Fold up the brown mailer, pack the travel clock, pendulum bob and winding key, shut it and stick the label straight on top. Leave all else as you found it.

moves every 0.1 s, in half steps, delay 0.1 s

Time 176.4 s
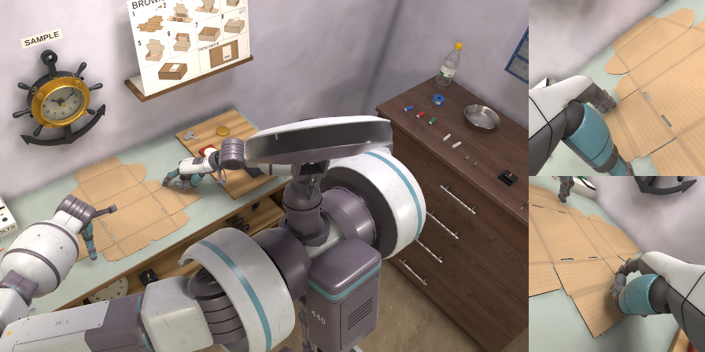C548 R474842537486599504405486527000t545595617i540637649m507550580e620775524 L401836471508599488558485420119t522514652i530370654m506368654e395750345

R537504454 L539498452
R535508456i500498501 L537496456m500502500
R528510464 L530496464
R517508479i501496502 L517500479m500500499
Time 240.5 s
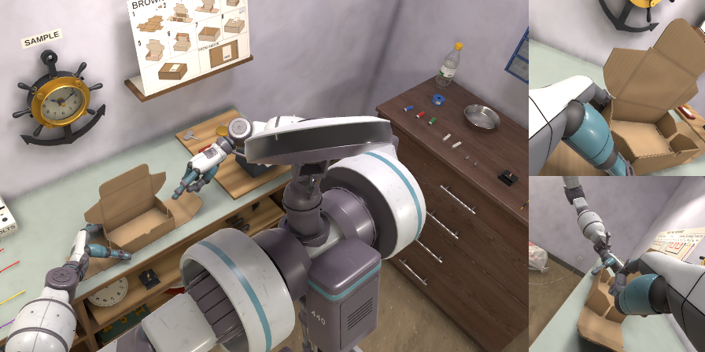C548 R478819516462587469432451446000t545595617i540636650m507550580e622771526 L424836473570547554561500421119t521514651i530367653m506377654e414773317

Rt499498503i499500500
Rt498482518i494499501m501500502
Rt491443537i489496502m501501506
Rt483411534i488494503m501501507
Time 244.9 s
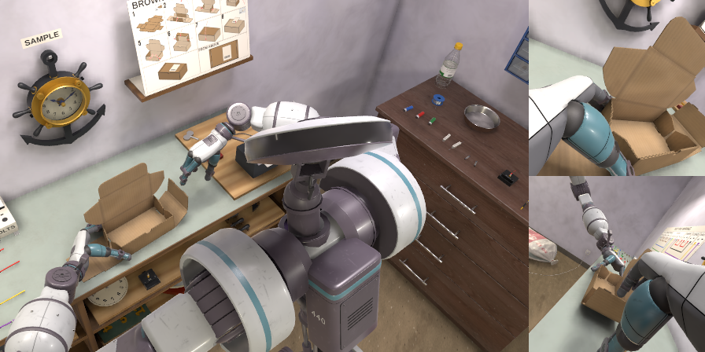C548 R481813524471592476430462440064t521492653i522598655m508554593e620764530 L424836473570547554561499421119t521515651i530368653m505378654e414773318

R493556491498500500500t501513502i501493499m500500499
R468540472489500511500t500502500i500499500m500500501
R456522463485500517500t500502500i500496501m500500501
R453518457483500519500t500502499i500498501m500500501e473548478
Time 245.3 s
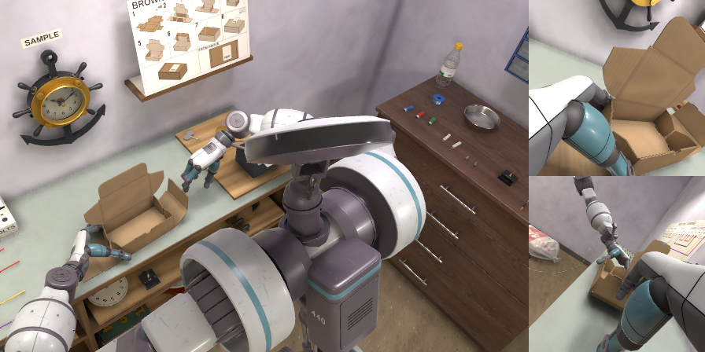C548 R479822522468591472431458441055t521498654i522593654m508554593e619768529 L424836473570547554561499421119t521515651i530368653m505378654e413773318

R453512457485500519500t500508500i500497500
R453510457487500515500t500510500
R453510457489502511500t500511500
R453508457491502509500t500511500
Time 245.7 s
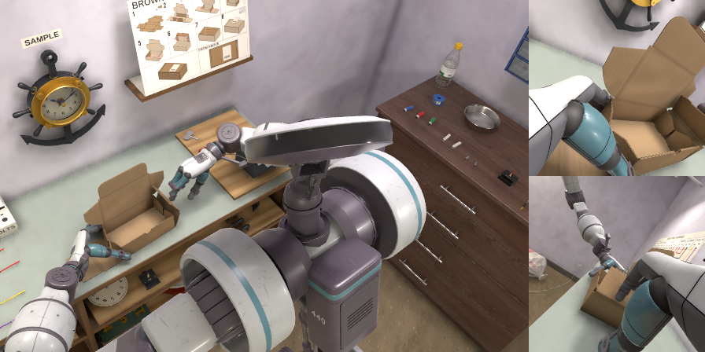C548 R468824513458583463437444446046t521506654i522590655m508554593e613778524 L424836473570547554561499421119t521514652i530368653m505378654e414773318

R453510457t500511500e467524490
R453514457t500511500e462514498
R458514465506500494500t500511500e463498508
R470514472515500485500t500504499i501494499m500500499
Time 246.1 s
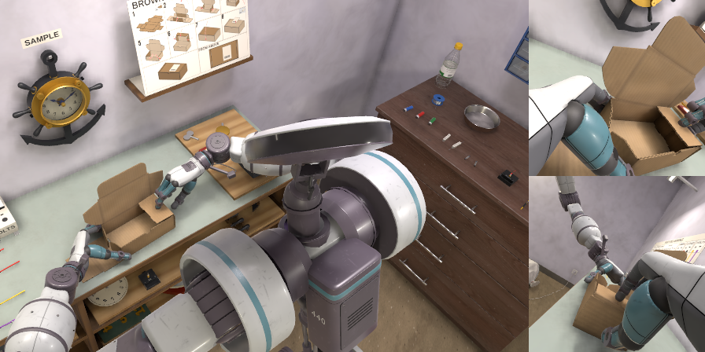C548 R458826504455580461439441448032t521519654i522590655m509554593e605783522 L424836473570547554562499421119t521513652i530368653m505378654e414773317

R483508485515500485500m500500497
R494504494509500493500t500502499i501491499
Rm500500497
Rt500504500m500500497
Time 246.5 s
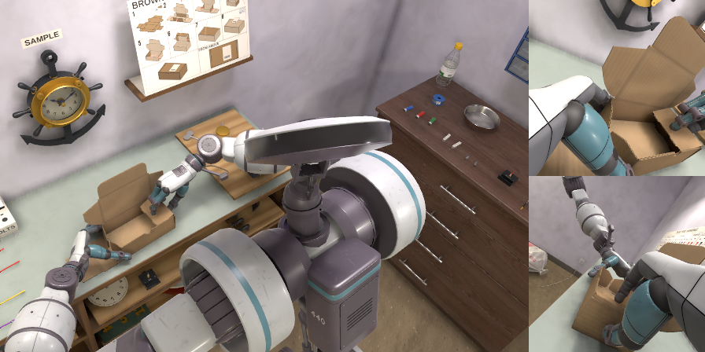C548 R455828501462586467435450443026t522523653i523584654m509554590e600780525 L424836473570547554562499421119t521514652i530368653m505378654e414773317

Rt500504500i500496500
R498502500504500496500t500504500i500495500
R496504496511500487500t500505500
R494508494520500477500i501494499
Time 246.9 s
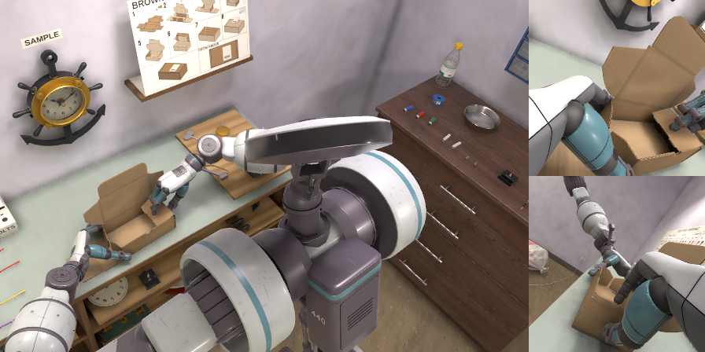C548 R455828502464588469434452443024t522524653i523582654m509554588e600779526 L424836473570547554561499421119t521514652i530368653m505378654e414773318

R494512494526500472500t500506499i501495499
R494514494528500468500t500506499i501496499e449438537
R494514494528500468500i500497500e442440532
R494514496528498468500i500497500e438448524
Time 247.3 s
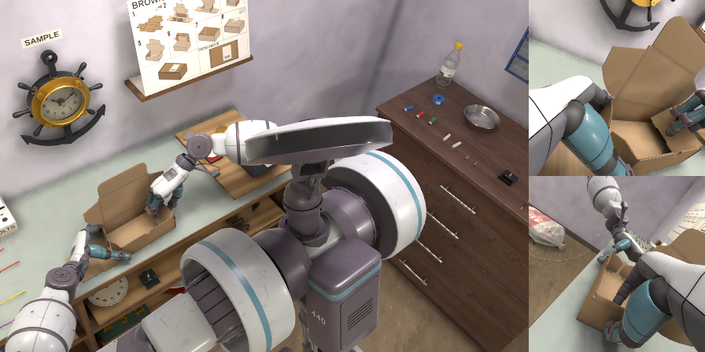C548 R455830501484598486426478436017t521528652i524577653m509554588e593768533 L424836473570547554561499421119t521514652i530368653m505378654e414773317

R496514496526498470500t501505500i500496500e437458518
R496512498524500472500t501506500i501495499m500500499
R498510500522500475500t501507499i501494499
R498508500519500479500t501508499i501493499m500500498
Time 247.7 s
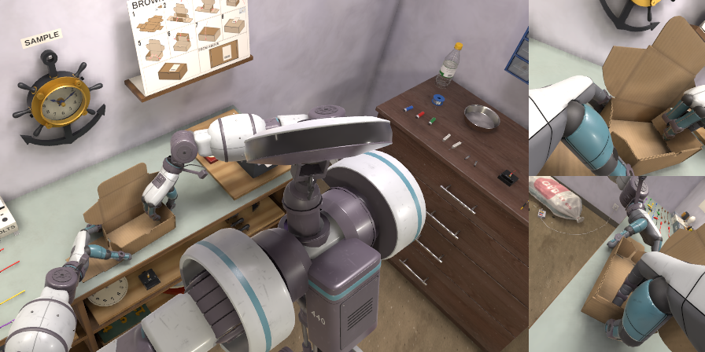C548 R455833501505600504425506435012t522531653i524574653m509554587e580759537 L424836473570547554561499421119t521514652i530368653m505378654e414773318

R502506502515500483500t501509498i501493498
R504506502511500489500t500509498i501492498
R504504504t500510498i501490497m500500499
R504502504t501510498m500500498
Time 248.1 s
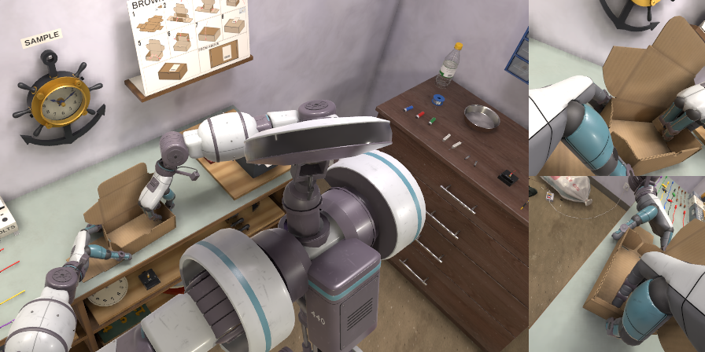C548 R455834501515598513426520436008t522534652i524572654m509554586e572755537 L424837473570547554561499421119t522514652i530368653m505378654e413773318

R504502504t501511498i502489497
R504502504i502488496
Rt501511498i502487496m500500499
Rt501512497i502485495m500501499
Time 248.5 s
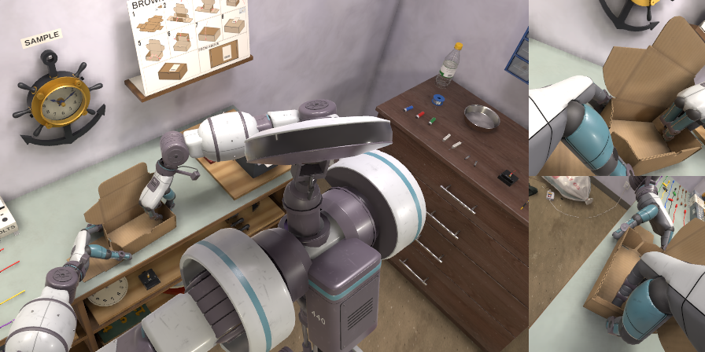C548 R456834502515598514426521436007t522536652i524572654m509554584e573755538 L424837473570547554561499421119t522514652i530368653m505378654e413773318

R502502500
Rt502513496i503484494m500500498
Rt502517496i503481494
Rt502517495i503480493m500500498
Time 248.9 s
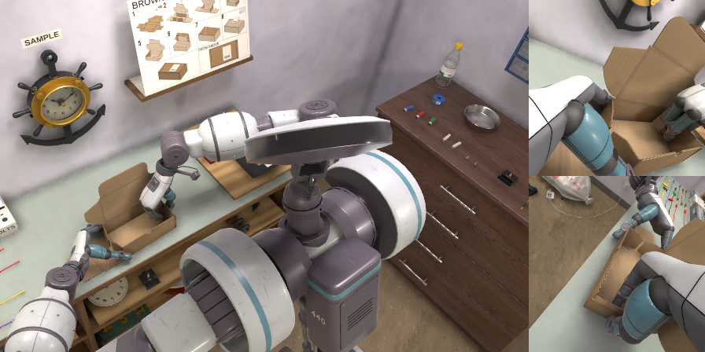C548 R456834502515598514426521436007t522536652i524572654m509555582e573755538 L424837473570547554561499421119t522514652i530369653m505378654e413773318

Rt502518495
Rt502519495i504479492
R500502500498500502500t502520494i504479491m500500499 Lt500497501m500501500
R500498500489500509500 Lt500499500m500501500
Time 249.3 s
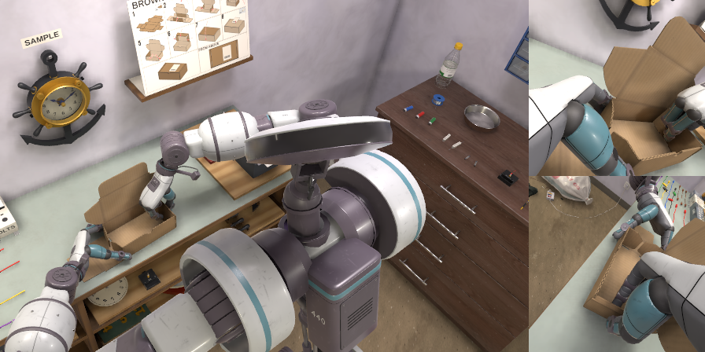C548 R456834502515598513426520436006t522537652i525571654m509555581e573755538 L424836473570547554561499421119t522514652i530369653m505378654e413773318

R502494500481500519500 Lt500501500m500499500
R504494502476500527500t502520494m500501498 Li500499499
R504496504476500528500e561528492 L502500500i500498499m500498500
R506502504476500528500 Lt500499500i500496498m500498500
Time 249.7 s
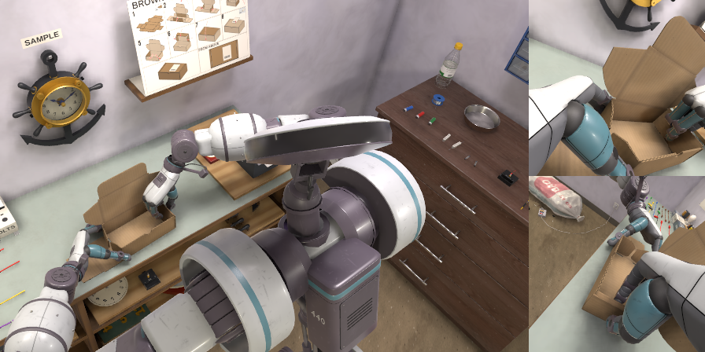C548 R456833502501600500424501435005t522537652i525569654m509556579e581759537 L423836473570547554561499421119t521517651i530370653m505378654e413773317

R504504506478500525500 Lt501501500i500493497m500496500
R502512502485500515500 Lt500504498i500491494m500491499
R500516500 Lt500503498i501488492m500491498
R498522500t503516495 Lt500501499i501492494
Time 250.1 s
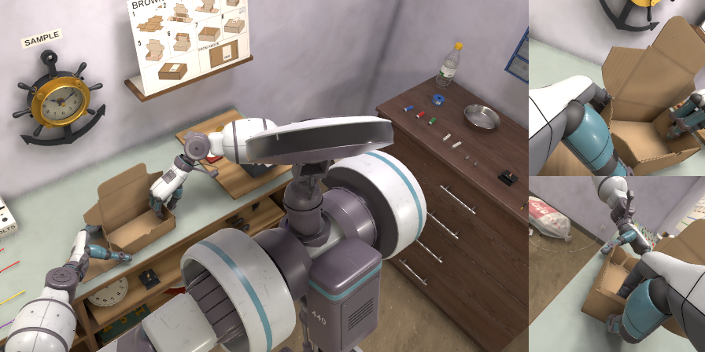C548 R456833502487598488425482436003t522539651i525569654m509556578e591765534 L424836473570547554561499421119t522519650i529365651m505371654e414773317

R498530500 Lt500498500i500499500
R500536500t501517495i503481492 Lt500498501i500505503
R500542500 Li500506504
R500546500498500500500 Li500505503
